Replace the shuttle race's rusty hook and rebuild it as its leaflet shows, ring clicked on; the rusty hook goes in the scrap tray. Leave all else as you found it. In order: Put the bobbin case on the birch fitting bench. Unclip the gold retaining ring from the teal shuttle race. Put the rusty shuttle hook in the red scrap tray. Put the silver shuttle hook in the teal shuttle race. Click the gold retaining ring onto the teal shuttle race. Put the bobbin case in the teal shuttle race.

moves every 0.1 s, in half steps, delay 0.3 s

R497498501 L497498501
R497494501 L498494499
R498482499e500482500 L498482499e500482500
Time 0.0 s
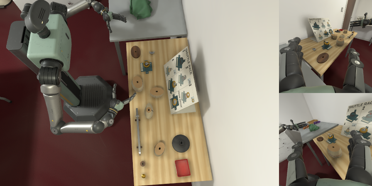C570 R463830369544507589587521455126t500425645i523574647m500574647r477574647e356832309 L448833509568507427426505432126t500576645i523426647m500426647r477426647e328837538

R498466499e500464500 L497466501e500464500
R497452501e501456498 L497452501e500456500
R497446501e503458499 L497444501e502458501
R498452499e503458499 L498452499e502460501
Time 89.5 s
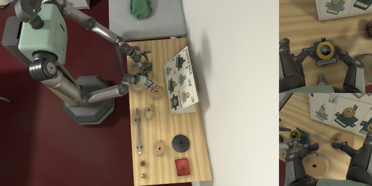C570 R506852401559573534550500413031t500474629i523603629m500523630r477600632e395828354 L502869444563576488481500402057t500538644i523402633m500464646r477402633e395826508

L499498502t500498501m500502501
Lt500494501m500506501
Lt500491500m500509500
Lt500495500m500505500
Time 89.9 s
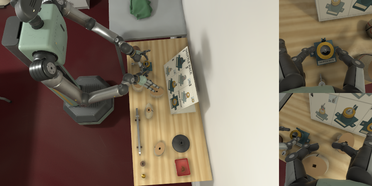C570 R506852401559573534550500413031t500474629i523603629m500523630r477600632e395828354 L502869444563577488481500402057t500538644i523398629m500464646r477398629e395826508

Lt500489498i500503503m500517496r500503503
Lt500499500i500499500m500502500r500499500
Lt500496500m500502500
Lt500493499i500501501m500508499r500501501
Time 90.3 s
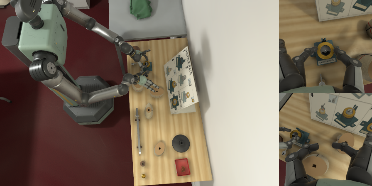C570 R506852401559573534550500413031t500474629i523603629m500523630r477600632e395828354 L502869444563577488481500402040t500531645i523398629m500473646r477398629e395826508

Lt500500501i500501500m500499501r500501500
Lt500500501i500499499m500500501r500499499
Lt500501501m500495501
L498502499
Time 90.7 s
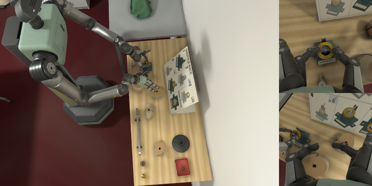C570 R506852401559573534550500413031t500474629i523603629m500523630r477600632e395828354 L502869444563577488481500402027t500525644i523399631m500480645r477399631e395826508

L498506499i500497497r500497497
L497508501
L497510501
L497512501i500497497r500497497
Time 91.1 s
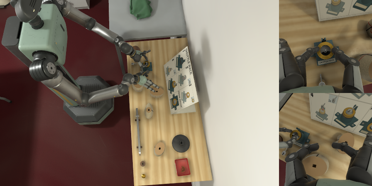C570 R506852401559573534550500413031t500474629i523603629m500523630r477600632e395828354 L502869444563576488481500402033t500526645i523399631m500475646r477399631e395826508

L497516501m500500501
L496518502
L495520501
L495524501
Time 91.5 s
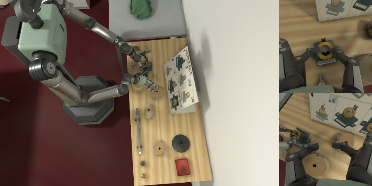C570 R506852401559573534550500413031t500474629i523603629m500523630r477600632e395828354 L502870444564576488481500402033t500526645i523400632m500475646r477400632e395826508

L495528501m500500502
L495530501
L500500500500500500500
L498500499498500503500m500499503
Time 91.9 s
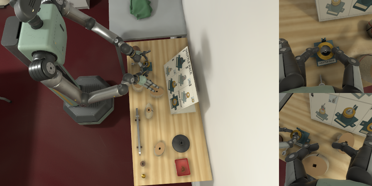C570 R506852401559573534550500413031t500474629i523603629m500523630r477600632e395828354 L502870444565575488481501402033t500526645i523400632m500476645r477400632e396825508

L500502500498500503500
hold
hold
hold
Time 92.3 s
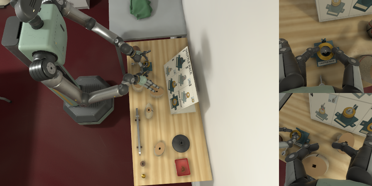C570 R507852401559573534550500413031t500474629i523603629m500523630r477600632e396828354 L502870444564576489481501402033t500526645i523400632m500476647r477400632e395826508

R494490506 L495494501498500503500t500499500
R489480514 L494480506t500503500m500495501
R478464529501502498500 L494464517t500506500m500492500
R464452544 L488452535498502499500m500494499
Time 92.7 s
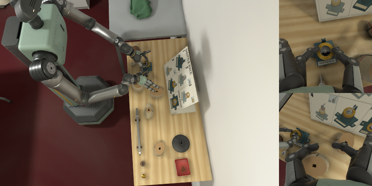C570 R506852401559573534550500413031t500474629i523603629m500523630r477600632e395828354 L502869444563576488481501402033t500526645i523400632m500476648r477400632e395826508

R452456564499502502500 L483448560498504499500t500505500e469508516
R444466578498504503500 L482450580498504499500e463510515
R439480587497504505500 L481464594499506497500e457514514
R438494589496504507500 L478480599499508497500e455514513
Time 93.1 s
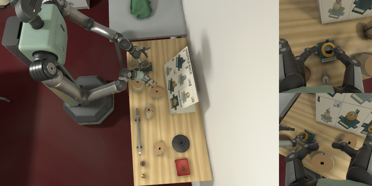C570 R499843410559573533549500413031t500474629i523603629m500523631r477600632e394829361 L500860451563576487480500402044t500531645i523400632m500469647r477400632e390828510

R439508587495504509500 L478494599498506499500e460506520
R440520581498504508500 L479502597498506499500e466498529
R444542574498504508500 L479502593498506499500e472496535
R452562564497502505500e522490448 L480500579498504499500e479494534
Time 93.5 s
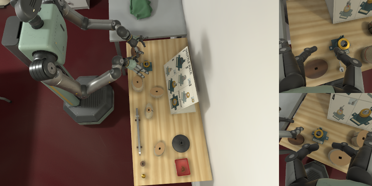C570 R486842429557577529546500411031t500474629i523603629m500523631r477600632e391831370 L496855472564575483475499403046t500533645i523400632m500469647r477400632e380830514

R464582548497500505500e524486444 L486500562
R473592533500500504500e523484453 L490498540
R480594521501500503500 L493498524500500500500
R484586516501500503500 L497498512
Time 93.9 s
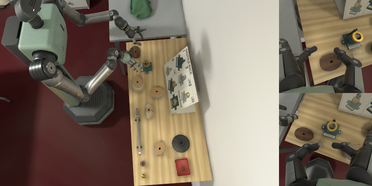C570 R476855444554580525544499410031t500474629i523603629m500523631r477600632e395829360 L492856490564574480472498404046t500533645i523400632m500469647r477400632e374829521

R489564510 L499498506
R493544508 L498498503
R495528504500500500500
R495516501
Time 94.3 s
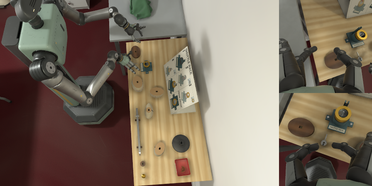C570 R472873448552582525543500410031t500474629i523603629m500523631r477600632e399826355 L491856494564574480472498404046t500533645i523400632m500469647r477400632e374828523

R497506501
R497502501
hold
R498498499
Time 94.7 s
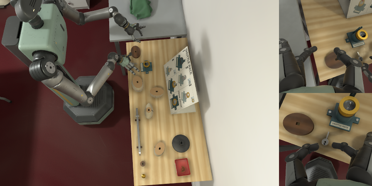C570 R472878449552582525543500410031t500474629i523603629m500523631r477600632e399826355 L491856494564574480472498404046t500533645i523400632m500469647r477400632e373828523

hold
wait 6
R503506499
R509516501500502500500e512494507 L497496498
R510522503e513494510
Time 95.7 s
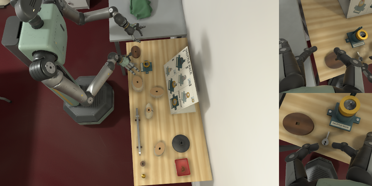C570 R472878449552582525543500410031t500474629i523603629m500523631r477600632e399826355 L491856494564574480472498404046t500533645i523400632m500469647r477400632e373828523

R508524502e508496510
R503518499e504500505
R499510497e502500504
R497506498e501500503 L499498497
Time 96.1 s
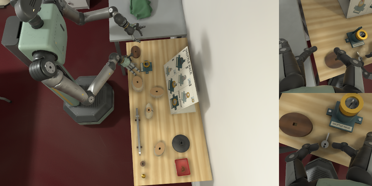C570 R474882450552582524542500409031t500474629i523603629m500523631r477600632e401825357 L491856494564574480472498404046t500533645i523400632m500469647r477400632e373828523

Re502500504
R498500499
hold
hold
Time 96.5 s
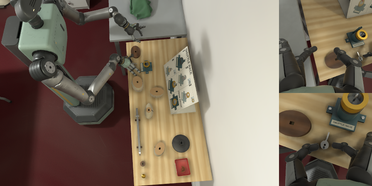C570 R474884450552582524542500409031t500474629i523603629m500523631r477600632e401825357 L491856494564574480472498404046t500533645i523400632m500469647r477400632e373828523

hold
Rt500504500m500497500r500503497
Rt500505500m500495500
Rt500505500
Rt500504500m500495500r500503497
Rm500495500
Rt500503500m500495500
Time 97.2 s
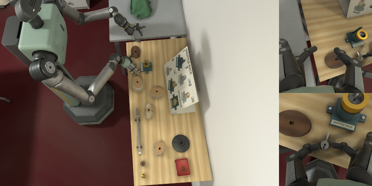C570 R474884450552582524542500409025t500478629i523603629m500520631r477600632e401825357 L491856494564574480472498404046t500533645i523400632m500469647r477400632e373828523

Rt500503500m500495500
Rt500504499m500495500
Rt500500499m500498499
Rt500502498i500496503m500495497r500502499
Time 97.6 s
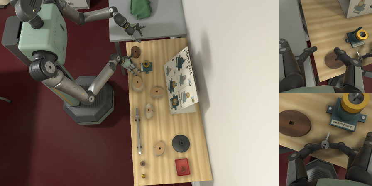C570 R474884450552582524542500409016t500481630i523603629m500515631r477599632e401825357 L491856494564574480472498404046t500533645i523400632m500469647r477400632e373828523

R498498499i500494505r500499500
R498494499t500504498i500494505m500494497r500498502
R501486498i500494505r500495504
R504474498i500494505m500495498r500494505
R519462495i500493505r500494505
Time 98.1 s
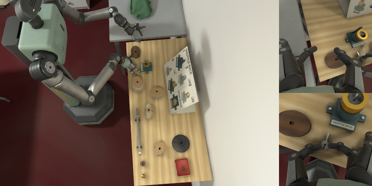C570 R474884450552582524542500409015t500481629i523599632m500514630r477598633e401825357 L491856494564574480472498404046t500533645i523400632m500469647r477400632e373828523

R541452490
R558436486i500497502r500499501e515496525
R563426484500498500500t500503499i500497501e518494532 L498498499
R568432485e524490538
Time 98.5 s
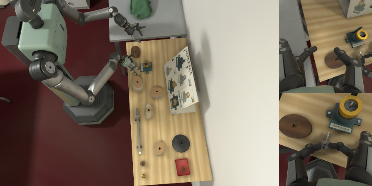C570 R477878449552582524542500409015t500481629i523591638m500514631r477593637e402825358 L491856494564574480472498404046t500533645i523400632m500469647r477400632e373828523

R571452482i500497501e532484536
R564478482i500497502e534482525
R548502487500498500500e528482512
R529512490
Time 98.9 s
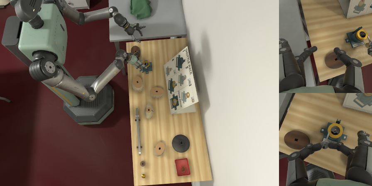C570 R492864446552582525543500410015t500481629i523587640m500514631r477592638e406823365 L491856494564574480472498404046t500533645i523400632m500469647r477400632e373828523

R516510493
R507506497
R501502498
hold
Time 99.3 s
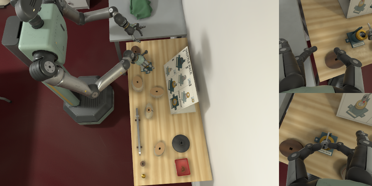C570 R502865444551582525544500410015t500481629i523585642m500514631r477592638e410821366 L491856494564574480472498404046t500533645i523400632m500469647r477400632e373828523

R499498497
hold
hold
R498498499
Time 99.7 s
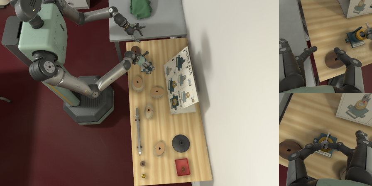C570 R503866444551582525544500410015t500481629i523585642m500514631r477592638e411820366 L491856494564574480472498404046t500533645i523400632m500469647r477400632e373828523

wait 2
R498500499
R497504498
R497508498
R497510498
R497510498
R497510498
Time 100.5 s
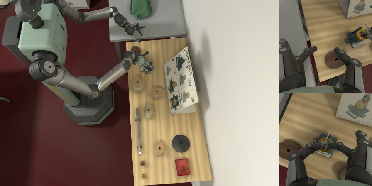C570 R502867444551582525544500410015t500481629i523585642m500514631r477592638e411821366 L491856494564574480472498404046t500533645i523400632m500469647r477400632e373828523

R498508499
R498508499
R498508499
R499510497
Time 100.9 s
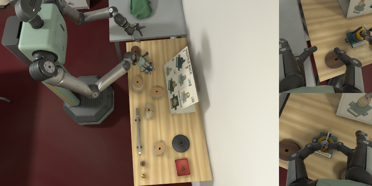C570 R502869444551582525544500410015t500481629i523585642m500514631r477592638e410821366 L491856494564574480472498404046t500533645i523400632m500469647r477400632e373828523

R499510497
R498508499
R498506499
R498504499
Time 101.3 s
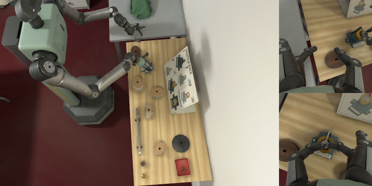C570 R502872444551582525544500410015t500481629i523585642m500514631r477592638e410821366 L491856494564574480472498404046t500533645i523400632m500469647r477400632e373828523

R498504499
R498504499
R497504498m500494497
R497506498t500504498i500497501m500493497r500499501
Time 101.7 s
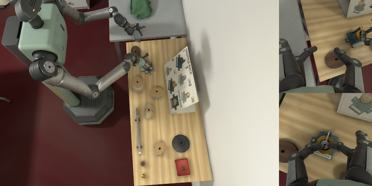C570 R502873444551582525544500410015t500481629i523585642m500514631r477592638e410821366 L491856494564574480472498404046t500533645i523400632m500469647r477400632e373828523

R497508498t500505497i500496502m500492496r500498501
R498498499500500500500i500496502m500491495r500497502
Rt500506497i500496502m500490495
hold
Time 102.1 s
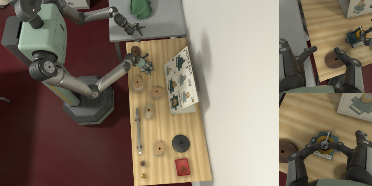C570 R503873444552582525544500410015t500481629i523582643m500514631r477591639e410821366 L491856494564574480472498404046t500533645i523400632m500469647r477400632e373828523

hold
hold
hold
hold
R497498498t500503499m500495498r500501500
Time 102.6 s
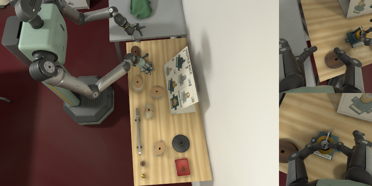C570 R503873444552582525544500410015t500481629i523579645m500514631r477587641e410821366 L491856494564574480472498404046t500533645i523400632m500469647r477400632e373828523

Rt500499500m500499500
Rm500501500
hold
Rt500498500m500502500
Rt500498500m500502500
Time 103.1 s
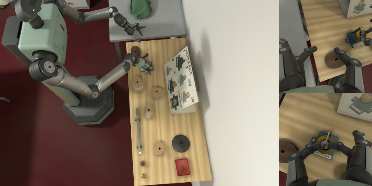C570 R502873444552582525544500410015t500481629i523579645m500514631r477587641e410821365 L491856494564574480472498404046t500533645i523400632m500469647r477400632e373828523

Rt500494500i500503499m500506500r500502499
Rt500492500i500513493m500510500r500508495
R498498499t500490500i500514492m500512500r500510493
Rt500494500i500516489r500506495
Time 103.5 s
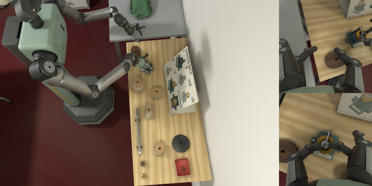C570 R502873444552582525544500410019t500479629i523579645m500516631r477588641e410821365 L491856494564574480472498404046t500533645i523400632m500469647r477400632e373828523

Ri500512491r500504496
Ri500510493r500506495
Ri500506495r500506495
Rr500505496
